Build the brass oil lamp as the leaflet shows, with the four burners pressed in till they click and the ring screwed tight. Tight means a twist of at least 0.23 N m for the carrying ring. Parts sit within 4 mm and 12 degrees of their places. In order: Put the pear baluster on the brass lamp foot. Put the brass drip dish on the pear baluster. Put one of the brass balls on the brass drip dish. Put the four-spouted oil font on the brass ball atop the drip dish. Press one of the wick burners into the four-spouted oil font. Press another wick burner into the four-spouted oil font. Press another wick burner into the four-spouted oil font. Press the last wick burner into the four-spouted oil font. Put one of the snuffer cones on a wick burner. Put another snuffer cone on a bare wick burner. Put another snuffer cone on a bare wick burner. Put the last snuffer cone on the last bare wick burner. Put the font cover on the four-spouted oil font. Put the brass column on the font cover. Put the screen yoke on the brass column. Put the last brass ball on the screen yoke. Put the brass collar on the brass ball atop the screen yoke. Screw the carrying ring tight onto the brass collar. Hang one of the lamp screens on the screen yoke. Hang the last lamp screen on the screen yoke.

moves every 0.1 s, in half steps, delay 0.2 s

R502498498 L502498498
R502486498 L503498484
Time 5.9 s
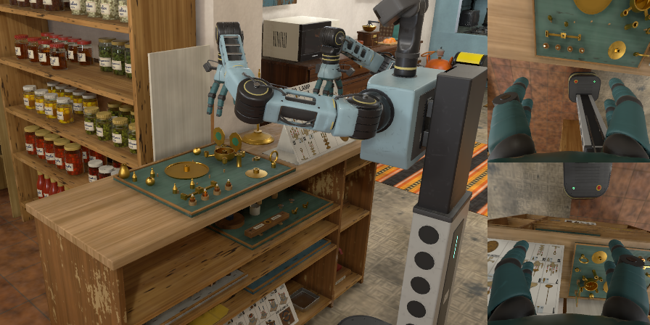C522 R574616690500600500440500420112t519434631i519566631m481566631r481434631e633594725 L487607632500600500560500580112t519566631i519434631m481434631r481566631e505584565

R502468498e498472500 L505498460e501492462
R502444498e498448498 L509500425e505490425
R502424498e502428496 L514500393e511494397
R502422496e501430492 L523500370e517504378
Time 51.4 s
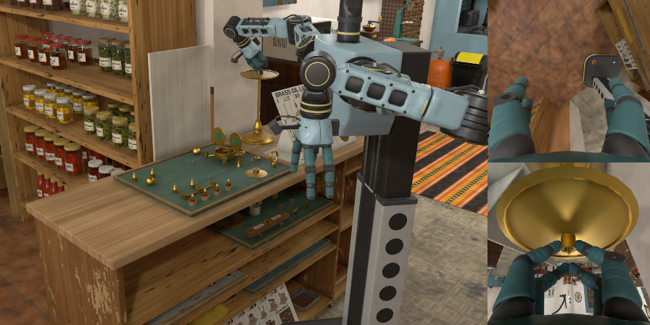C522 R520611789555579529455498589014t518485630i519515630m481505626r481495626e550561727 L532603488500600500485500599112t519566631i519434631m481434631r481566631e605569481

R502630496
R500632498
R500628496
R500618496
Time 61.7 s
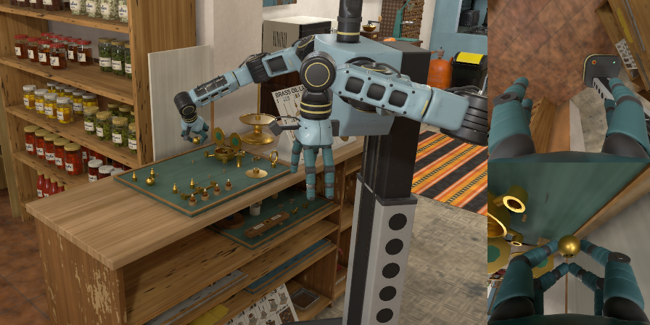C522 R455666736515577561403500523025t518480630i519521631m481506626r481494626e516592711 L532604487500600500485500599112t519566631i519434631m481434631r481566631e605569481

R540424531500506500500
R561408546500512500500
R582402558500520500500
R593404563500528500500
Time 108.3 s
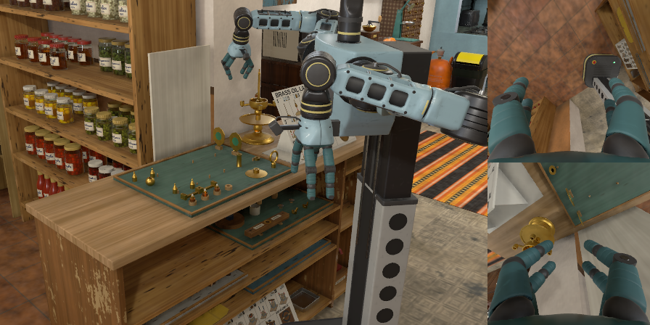C522 R492605736490595529405500468043t519470631i519530631m481529631r481471631e575555723 L532603487500600500485500599112t519566631i519434631m481434631r481566631e605569481

R470574368
R472576370
R474576370496502500500
R477576371494502500500
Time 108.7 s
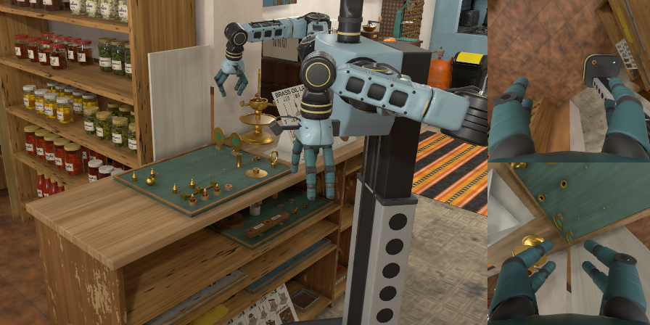C522 R486618713491596527405500469043t519470631i519530631m481529631r481471631e562559726 L532603487500600500485500599112t519566631i519434631m481434631r481566631e605569481

R479576371
R481578373
R483578373496500500500
R485580373
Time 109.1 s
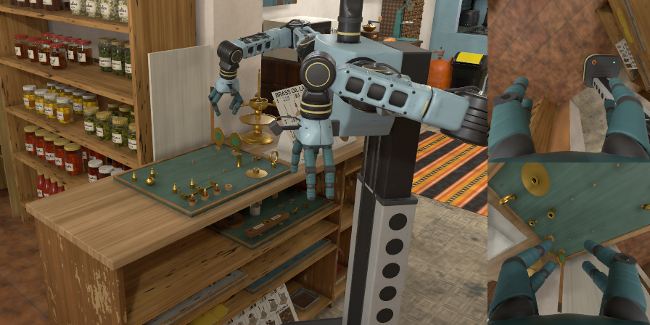C522 R483629695492596525405500470043t519470631i519530631m481529631r481471631e549564727 L532604487500600500485500599112t519566631i519434631m481434631r481566631e605569481

R485580373496500498500
R487580373e394580444
R489580374496502500500
R491582374
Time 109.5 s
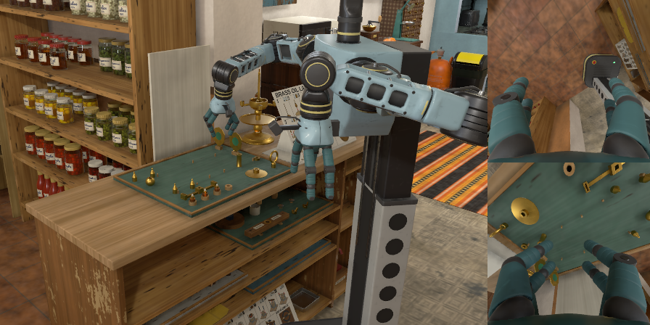C522 R479642674493597524405500470043t519470631i519530631m481529631r481471631e531577723 L532604487500600500485500599112t519566631i519434631m481434631r481566631e605569481

R493584378496502500500
R496584388
R497580404496500500500
R499570432
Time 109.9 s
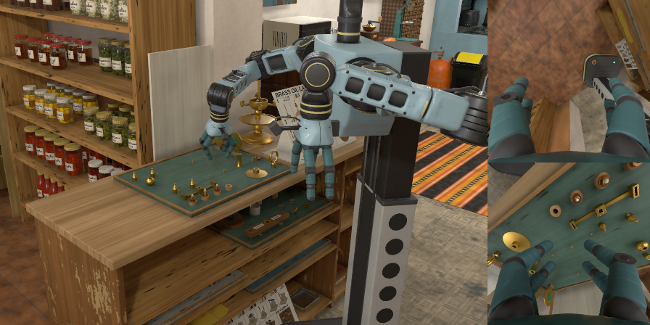C522 R477657652494597523404501472043t519470631i519530631m481529631r481471631e513593708 L532604487500600500485500599112t519566631i519434631m481434631r481566631e605569481

R499556460496500500500
R501534484
hold
hold
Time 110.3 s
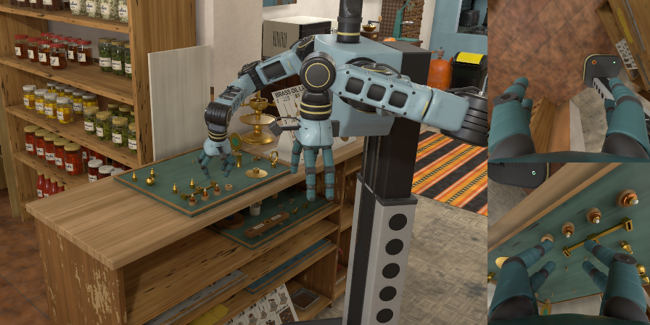C522 R477666643494597522404501472043t519470631i519530631m481529631r481471631e509599701 L532604487500600500485500599112t519566631i519434631m481434631r481566631e605569481

R500500502
hold
hold
hold
hold
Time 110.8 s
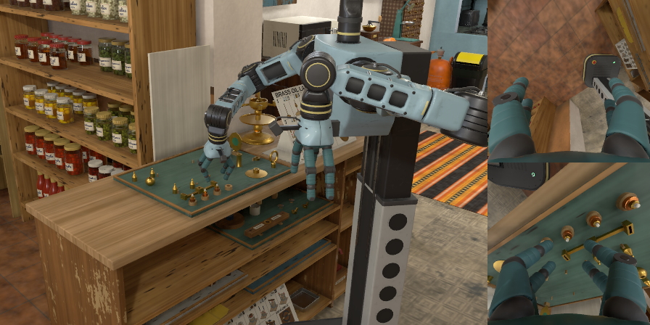C522 R477667643494597521404500472043t519470631i519530631m481529631r481471631e509600700 L532604487500600500485500599112t519566631i519434631m481434631r481566631e605569481

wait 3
R502514506t500505500i500495500m500496500r500505500
R503530510
R503546514t500505500i500495500m500496500r500505500
R501550514t500504500i500496500m500496500r500504500
R501542512t500504499i500493498m500494499r500506498
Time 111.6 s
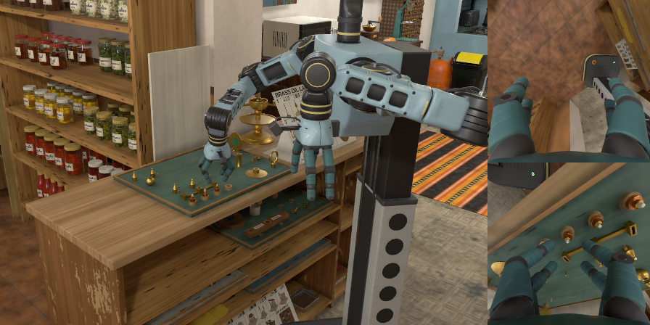C522 R477671644494597522404500472034t519475631i519525631m481526631r481475631e510601700 L532604487500600500485500599112t519566631i519434631m481434631r481566631e605569481

R501530510t500512496i500481493m500482494r500519493
Rt500503499i500494499m500495499r500506499
R502508504t500497502i500505502m500504502r500495502
Ri500510503m500508503
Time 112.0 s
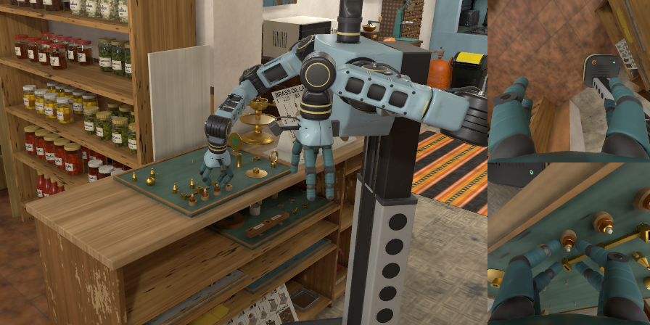C522 R477677645494597521404500472014t519483629i519514628m481515628r481486628e511602700 L532604487500600500485500599112t519566631i519434631m481434631r481566631e605569481

Ri500508502
Rt500499500i500503501
hold
hold
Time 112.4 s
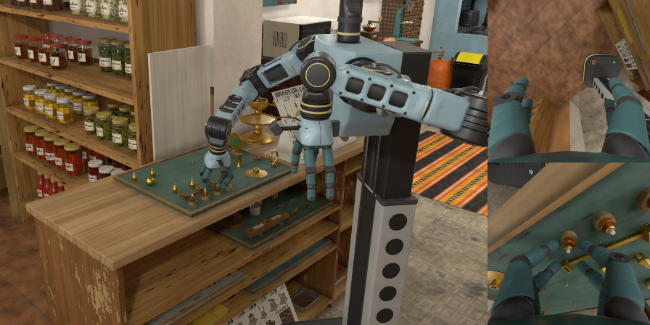C522 R477677645494597521404500472029t519478631i519523631m481522631r481478631e511602700 L532604487500600500485500599112t519566631i519434631m481434631r481566631e605569481

hold
R502500504
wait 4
Rt500512500i500487500m500489500r500512500
Rt500504499i500493498m500494499r500506499
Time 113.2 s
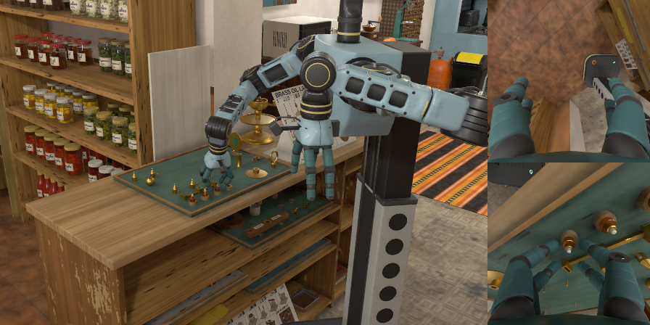C522 R477677645494597521404500472029t519478631i519523631m481522631r481478631e511602700 L532604487500600500485500599112t519566631i519434631m481434631r481566631e605569481

Rt500514495i500479491m500480492r500521492
Rt500501500i500499500m500496500r500505500
Rt500498501i500502501
Rm500502504r500497503
